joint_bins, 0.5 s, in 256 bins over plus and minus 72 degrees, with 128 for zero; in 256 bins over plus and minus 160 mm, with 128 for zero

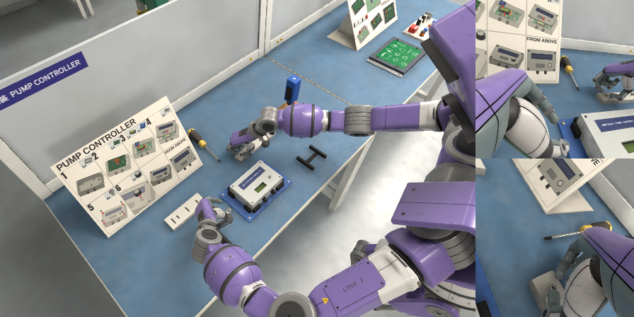R joints 72 2 -44 42 34 -49 1, 650 -21 15, -3 -1 -100, 90 42 -4, 8, tips 18 30 107, 18 64 108, 6 43 74, -10 40 66. L joints 67 59 -65 76 129 -38 -15, 540 237 106, -12 -70 -70, -99 17 0, 13, tips 15 -27 124, 15 -67 125, 6 -43 74, -10 -40 66. Torso joints 477. Base. Camera 214 596 1006, 35 -48 -80, -82 -57 -2

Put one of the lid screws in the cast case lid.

128 128 128 128 128 128 128 0 128 132 128 129 122 128 128 128 128 128 128 128 128 128 128 128 128 128 128 35 128 128 128 128 128 128 128 128 128 128 128 128 128 128 128 128
